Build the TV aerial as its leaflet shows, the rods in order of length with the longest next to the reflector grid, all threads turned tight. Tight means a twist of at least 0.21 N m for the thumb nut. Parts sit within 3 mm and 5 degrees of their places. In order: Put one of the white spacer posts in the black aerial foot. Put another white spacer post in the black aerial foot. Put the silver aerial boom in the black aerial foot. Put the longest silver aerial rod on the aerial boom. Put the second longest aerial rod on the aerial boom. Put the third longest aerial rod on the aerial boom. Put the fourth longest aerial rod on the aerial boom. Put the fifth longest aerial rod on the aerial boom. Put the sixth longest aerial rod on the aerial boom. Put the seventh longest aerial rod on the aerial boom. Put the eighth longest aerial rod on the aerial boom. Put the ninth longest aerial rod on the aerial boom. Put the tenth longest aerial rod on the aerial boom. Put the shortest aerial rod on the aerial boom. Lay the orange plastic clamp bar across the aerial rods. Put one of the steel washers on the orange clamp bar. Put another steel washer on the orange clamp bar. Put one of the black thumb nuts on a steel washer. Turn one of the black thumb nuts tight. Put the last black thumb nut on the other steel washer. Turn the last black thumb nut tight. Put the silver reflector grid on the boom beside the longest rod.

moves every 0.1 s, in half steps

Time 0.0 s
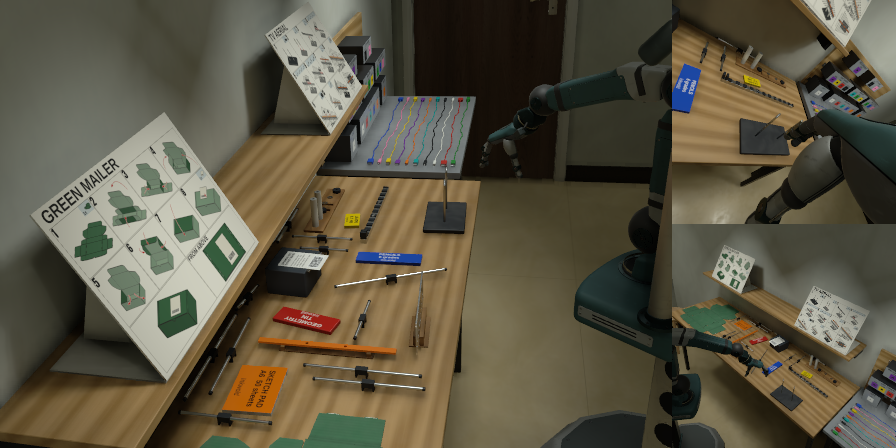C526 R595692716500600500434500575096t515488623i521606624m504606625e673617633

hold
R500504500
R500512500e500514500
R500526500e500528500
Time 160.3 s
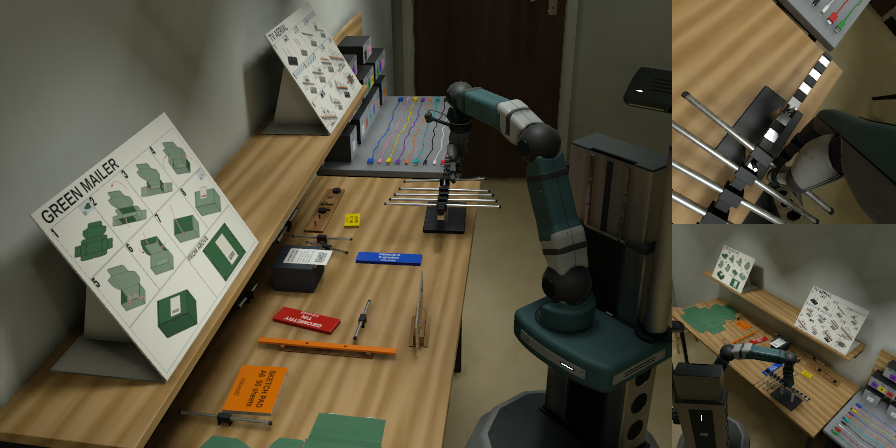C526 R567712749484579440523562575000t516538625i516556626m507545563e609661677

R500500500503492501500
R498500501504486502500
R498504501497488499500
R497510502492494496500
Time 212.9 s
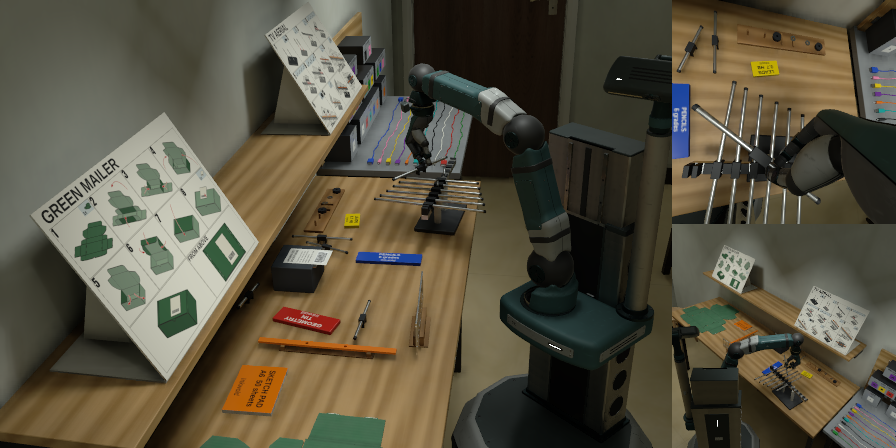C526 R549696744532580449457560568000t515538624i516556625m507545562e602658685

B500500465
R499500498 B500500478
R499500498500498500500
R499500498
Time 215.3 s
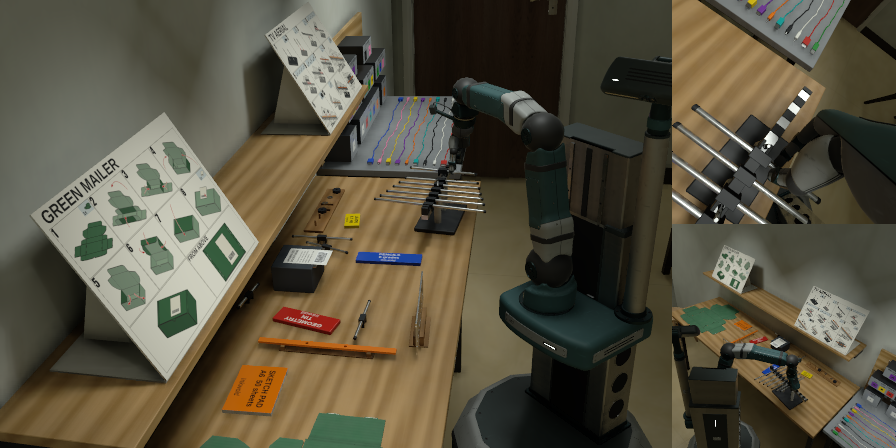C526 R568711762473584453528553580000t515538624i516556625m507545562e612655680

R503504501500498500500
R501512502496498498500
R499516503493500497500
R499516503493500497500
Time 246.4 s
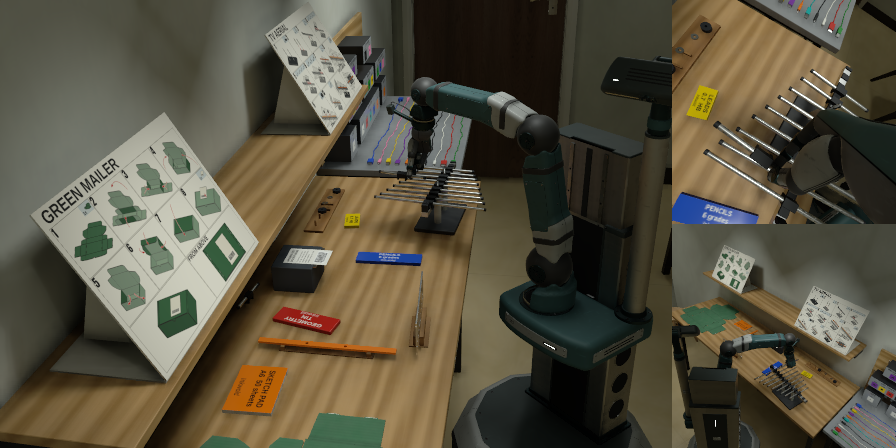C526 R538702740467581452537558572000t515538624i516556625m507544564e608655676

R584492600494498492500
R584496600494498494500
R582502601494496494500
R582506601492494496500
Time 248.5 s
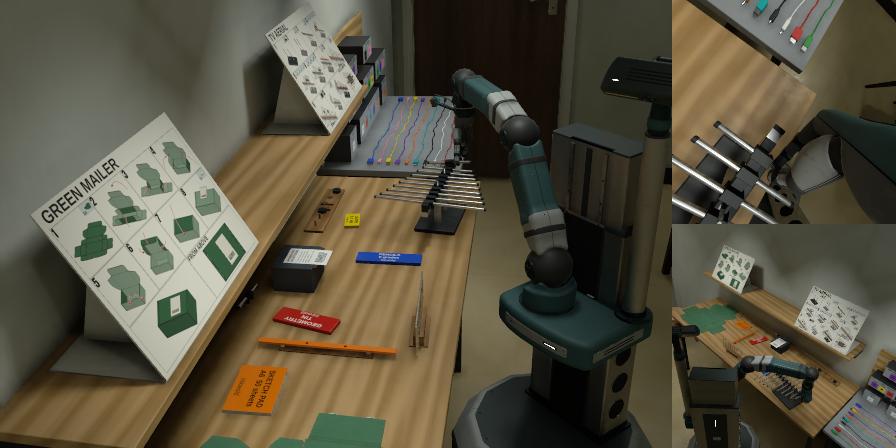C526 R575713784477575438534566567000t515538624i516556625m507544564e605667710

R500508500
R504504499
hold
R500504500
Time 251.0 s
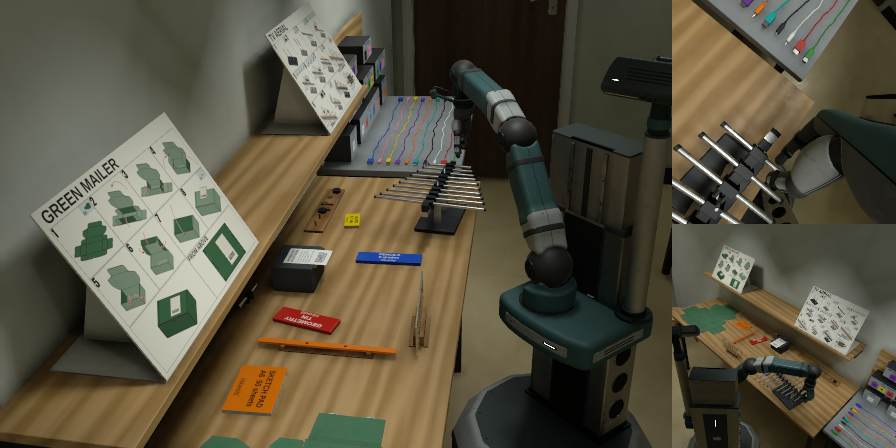C526 R575706785485575436525566571003t515534624i516560625m507544570e604670714

R464464454501436504500m499500502
R462476446499430506500
R462482443498428504500i499500500m500500502
R461484442498430504500m500500502
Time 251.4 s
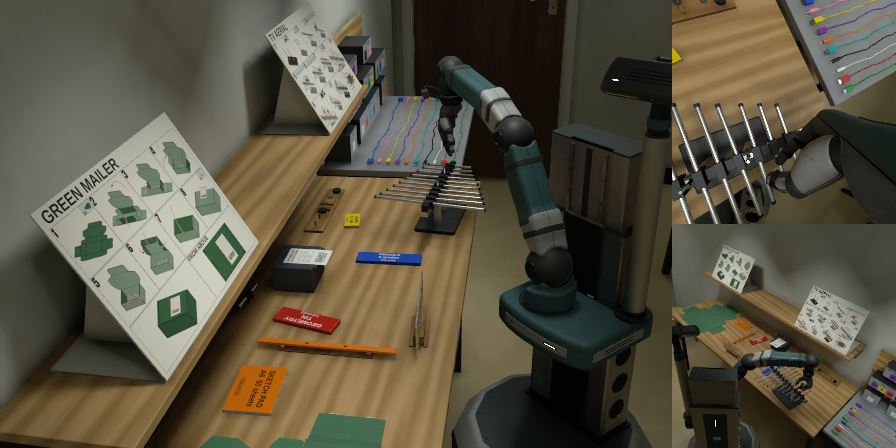C526 R568701774515575435486566573003t515534624i516560625m506544572e601667708

R461486442501430504500m500500502
R461488442501428504500m500500502
R461490442499428503500
R464490442498432504500
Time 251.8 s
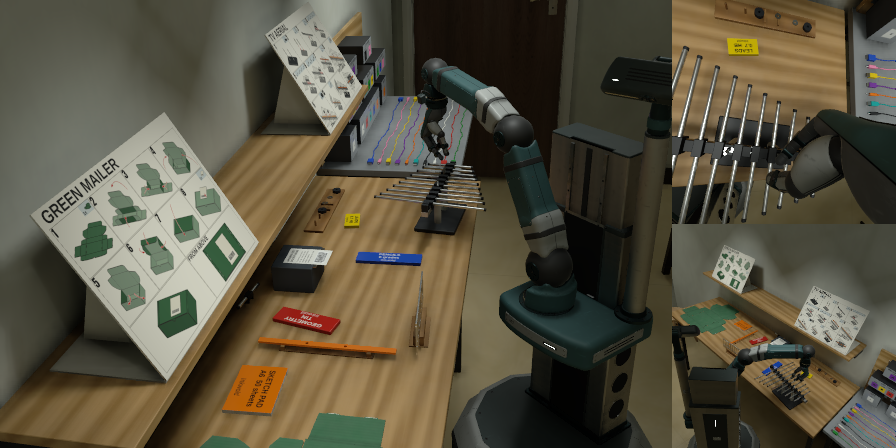C526 R560698762542576450450565557003t515534624i515561625m506543574e599663700

R468490445499436503500
R472492451499442503500
R476494461499450503500
R482494469498462501500
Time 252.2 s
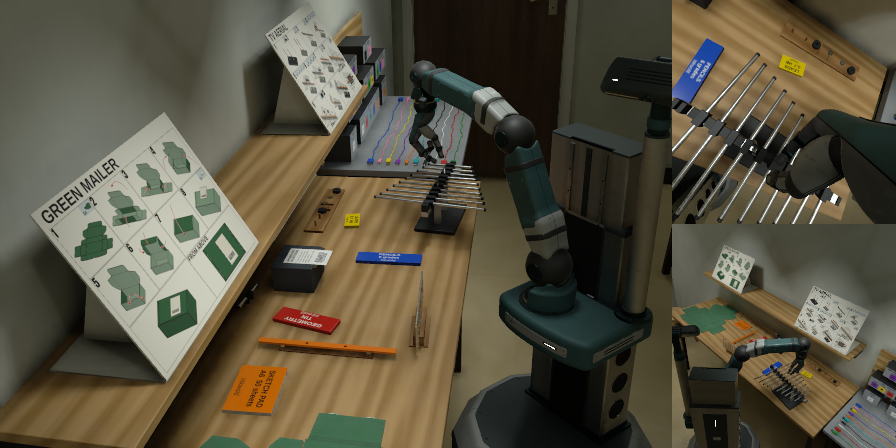C526 R555697753557577470430564532003t515534624i515561625m506543574e598661694

R486496476498472501500
R493498486500482500500
hold
R499500498500498500500
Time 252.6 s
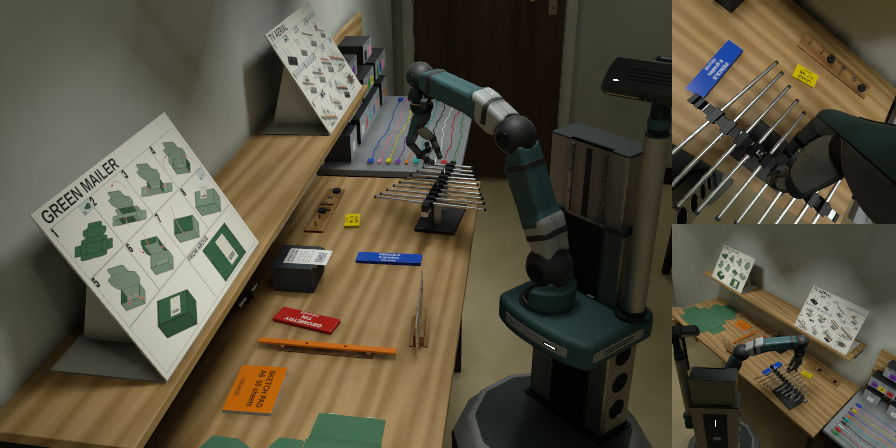C526 R554696751559577476427564524003t515534624i515561625m506543574e598660691

hold
hold
B501500504
B505500517
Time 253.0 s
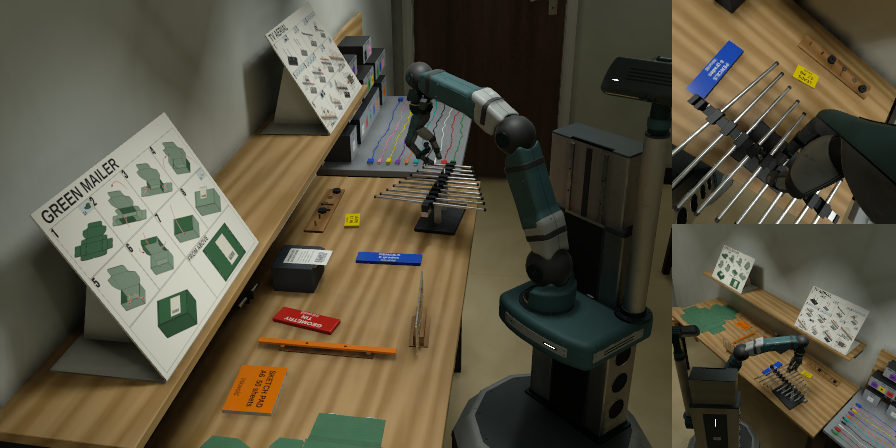C526 R553697750560577476427564524003t515534624i515561625m506543574e598660691

B511500537
B515501554
R498500497 B517501562
B517501561
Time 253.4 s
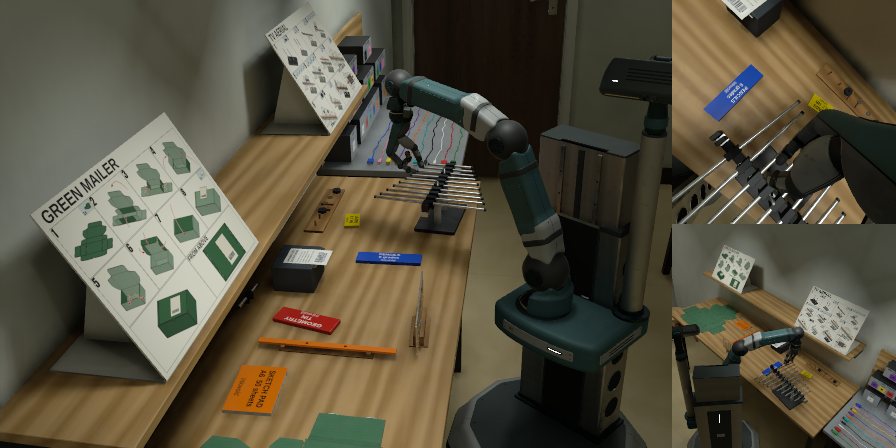C526 R538697734563577485424564512003t515534624i515561625m506543574e592660684

B516501553
B512500539
B506500520
R502498503 B508500505
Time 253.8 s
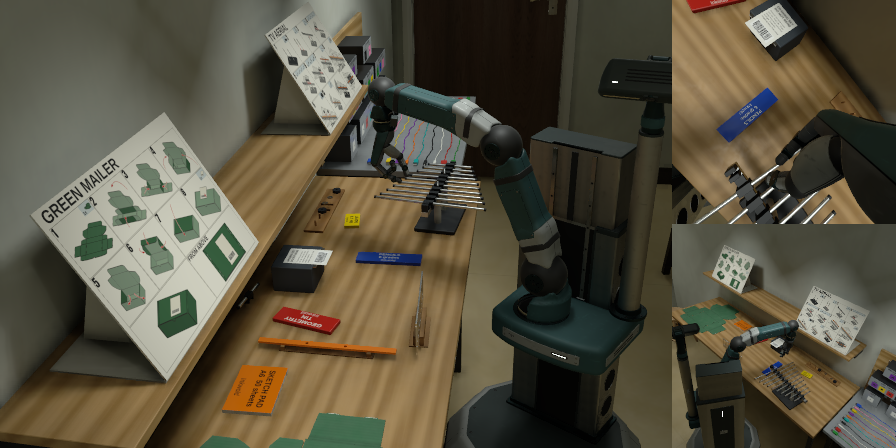C526 R529697722564577492423564505003t515534624i515561625m506543574e587660676

B521500499
B536500499
B543500500
B539500500
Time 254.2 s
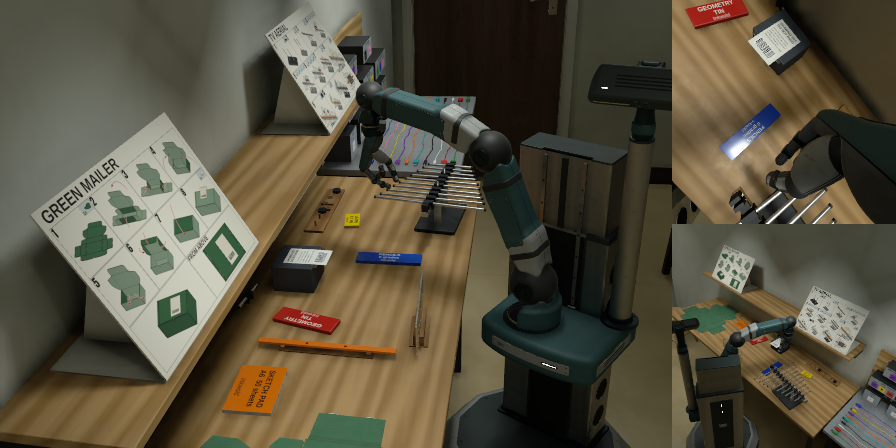C526 R520696712564577491424564505003t515534624i515561625m506543574e579660667

R501500502 B526500500
B513500497
B510500488
B514500480
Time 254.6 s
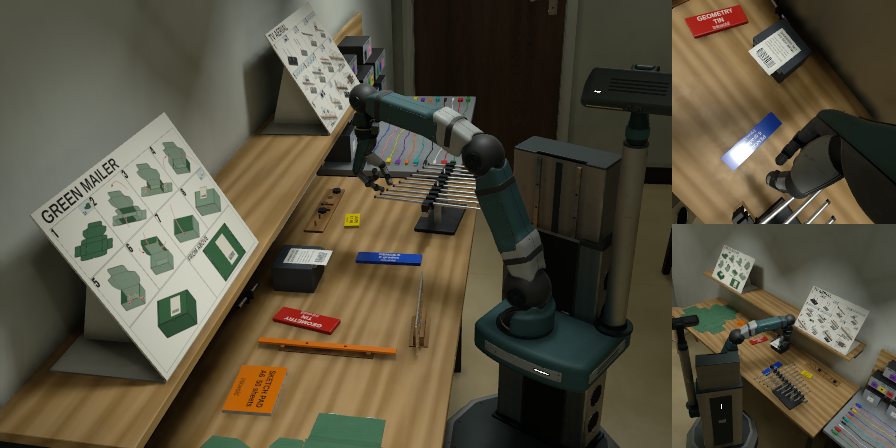C526 R517696709563577490424564507003t515534624i515561625m506543574e573660662

B514500481
hold
hold
hold
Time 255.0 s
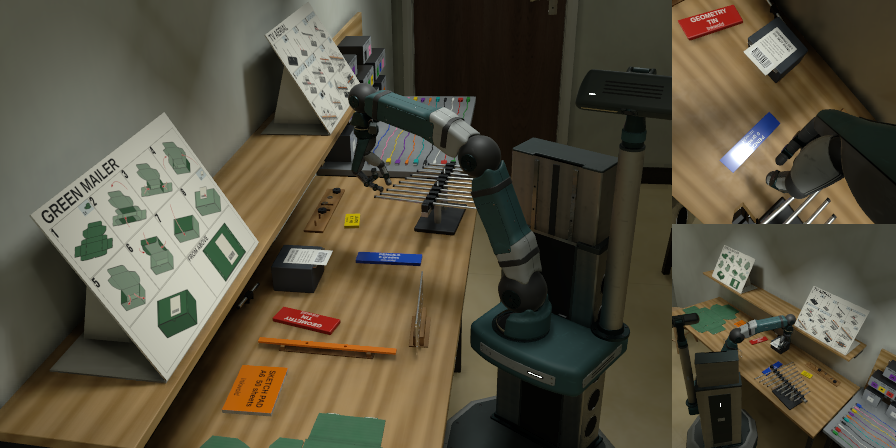C526 R516696709563577488424564509003t515534624i515561625m506543574e571660660

hold
R489506483502484503500
R477510465506464508500
R463516445508446512500
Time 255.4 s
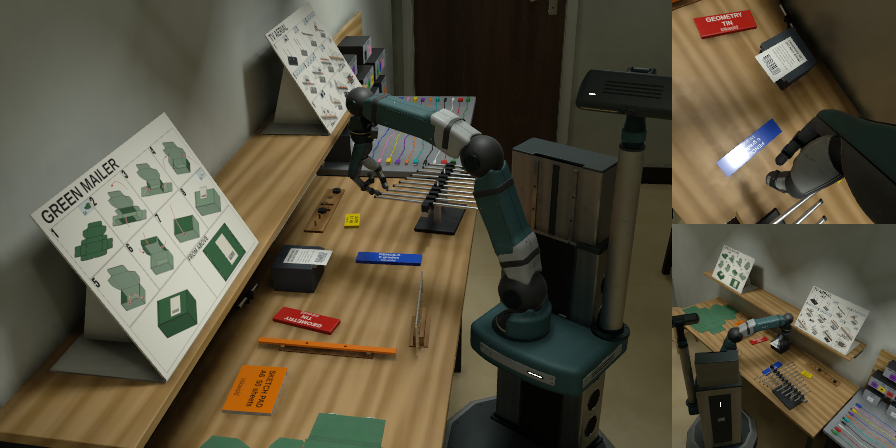C526 R513698705561579501421561497003t515534624i515561625m506543574e572659658

R456520438510436515500
R452524431513430516500
R452524429513428516500
R452524431514428514500
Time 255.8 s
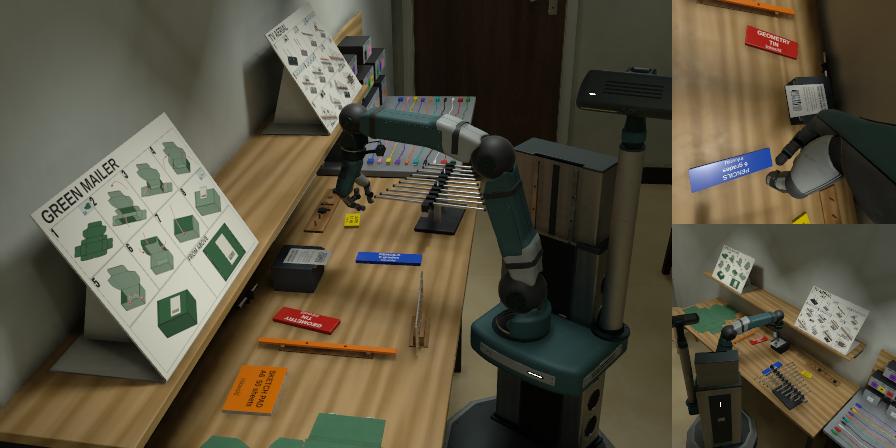C526 R502703693544583535425555463003t515534624i515561625m506543574e577657649

R450526432514428514500
R449526431514428514500
R448528429517428515500
R446530430517428515500
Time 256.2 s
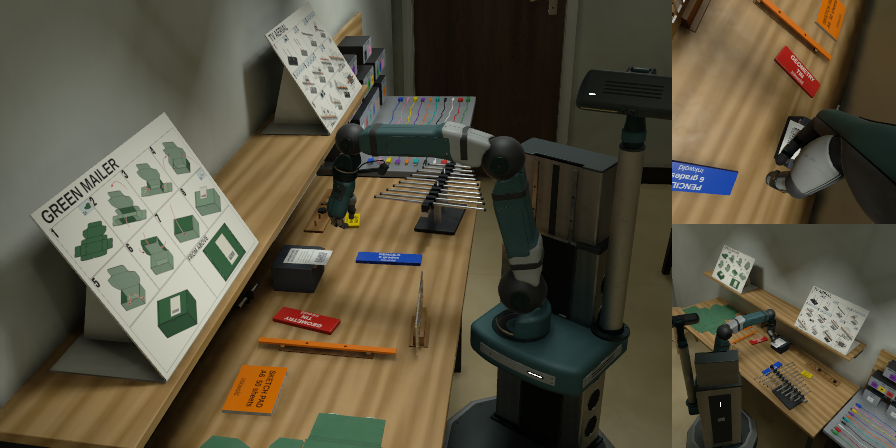C526 R491709680510580558447554435003t515534624i515561625m506543574e582655644

R447532432519428514500
R444534434521428513500
R441538436522428514500
R437542439523430513500
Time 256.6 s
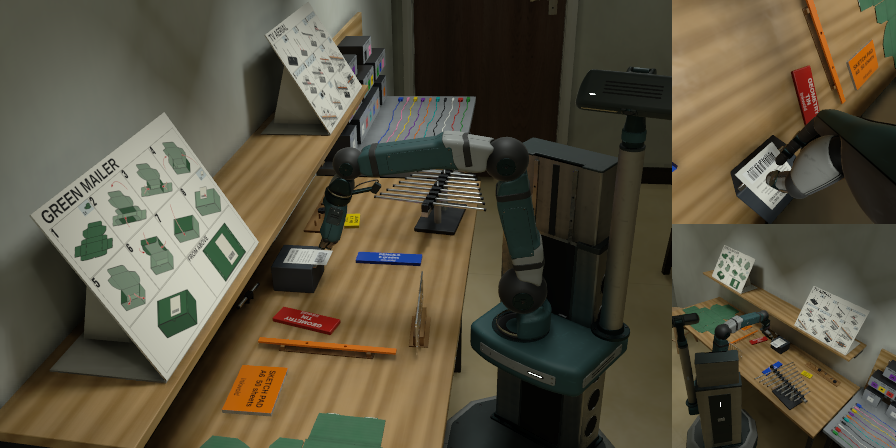C526 R477716668471570565478561424003t515534624i515561625m506543574e583655642

R435546442525430512500
R429550449527430508500
R427554455528430506500
R420562467530430502500
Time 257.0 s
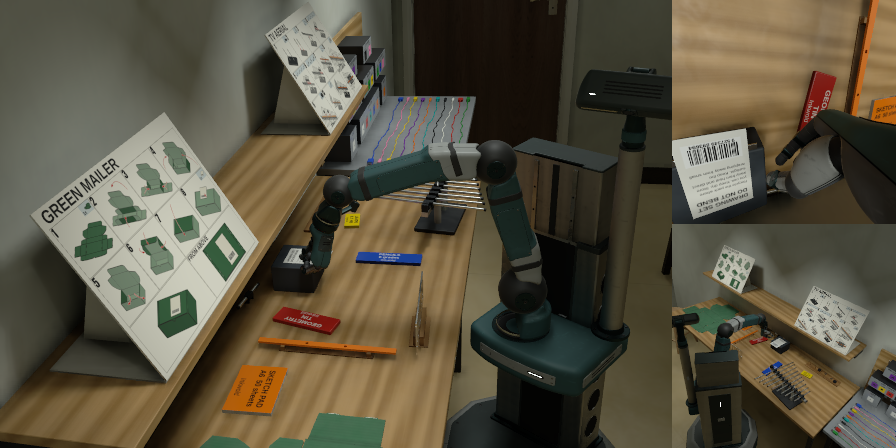C526 R462726658437556553511575434003t515534624i515561625m506543574e577656641

R418566478530430494500
R415564495528434484500
R413558507523440473500
R418542521515450461500
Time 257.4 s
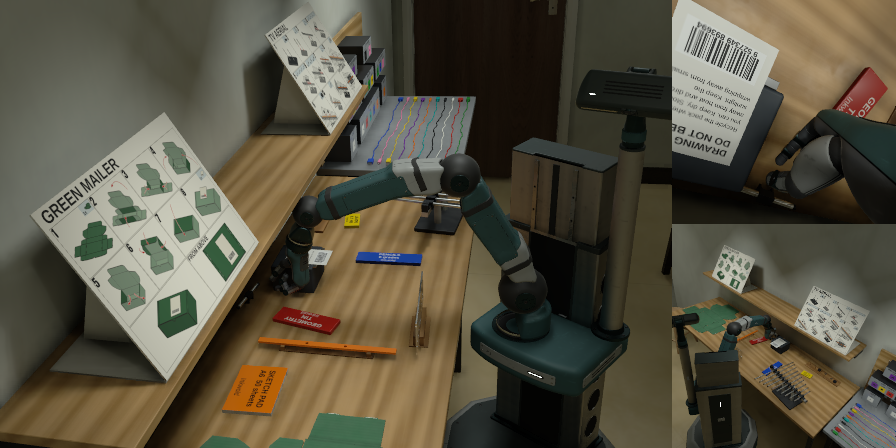C526 R443738657426559532547579462003t515534624i515561625m506543574e557663642

R425524528508460454500
R442504532503470455500
R458494528499480462500
R478492517499490477500
